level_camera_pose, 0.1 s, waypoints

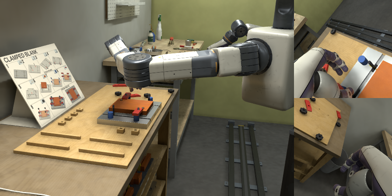R 349 332 1743, -5 100 1, -93 -5 36, 17, tips 15 25 124, 15 69 125, 6 43 74, -10 41 66, -22 39 59. L -42 389 1458, 2 100 1, -61 2 -79, 34, tips 15 -22 124, 23 -71 125, 6 -71 125, -10 -40 66, -21 -39 59. Base. Camera 494, 1 29 96, 100 -3 0
R587583686495600501407495536017t500500500i500500500m500500500r500500500l500500500 L490597615502600501439502421034t500500500i500500500m500500500r500500500l500500500 B500500500

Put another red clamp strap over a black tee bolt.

R587583686494600501407494536016t501500500i500499500r500501499l501500499 L487597644500600502504502400034t499498500m500501500
